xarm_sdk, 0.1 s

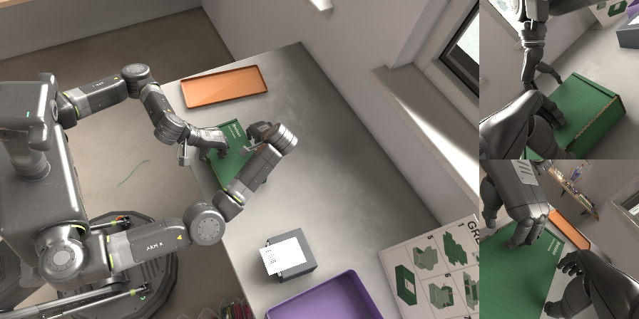R 660 -18 847, 3 3 -100, 1 100 3, 65, tips 15 7 125, 21 88 125, 4 87 125, -13 88 122, -27 89 109. L 533 -1 844, 15 -3 -99, -97 18 -15, 40, tips 13 7 122, 21 -48 123, 4 -47 123, -12 -51 119, -28 -57 109. Base. Camera 350 -543 1817, 21 45 -87, 91 -41 1
right.set_servo_cartesian([660.0, -18.0, 847.0, 178.2, 1.8, 179.6])
right.set_gripper_position(579)
right.move_thumb(15.0, 6.8, 124.6)
right.move_index(20.6, 87.9, 125.1)
right.move_middle(4.0, 86.6, 125.0)
right.move_ring(-12.8, 87.7, 121.6)
right.move_little(-27.1, 89.4, 109.1)
left.set_servo_cartesian([533.4, -1.3, 844.2, -171.1, 0.0, -100.7])
left.set_gripper_position(352)
left.move_thumb(12.8, 7.0, 122.0)
left.move_index(21.1, -48.2, 123.0)
left.move_middle(4.2, -47.4, 122.8)
left.move_ring(-12.1, -51.2, 119.2)
left.move_little(-27.5, -56.8, 109.3)
base.move(0.0, 0.0, 0.0)

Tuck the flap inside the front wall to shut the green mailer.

right.set_servo_cartesian([662.0, -17.7, 852.9, 179.7, 1.9, 179.3])
right.set_gripper_position(605)
right.move_thumb(15.2, 7.1, 124.5)
right.move_index(20.1, 94.1, 124.9)
right.move_middle(3.6, 86.2, 125.0)
right.move_ring(-12.7, 87.9, 121.7)
right.move_little(-27.0, 89.6, 108.7)
left.set_servo_cartesian([532.0, -0.6, 833.1, -172.1, 0.2, -100.7])
left.set_gripper_position(355)
left.move_thumb(12.9, 6.9, 122.0)
left.move_index(21.1, -48.7, 123.3)
left.move_middle(4.4, -46.7, 123.9)
left.move_ring(-12.1, -51.0, 119.1)
left.move_little(-27.4, -57.2, 109.3)
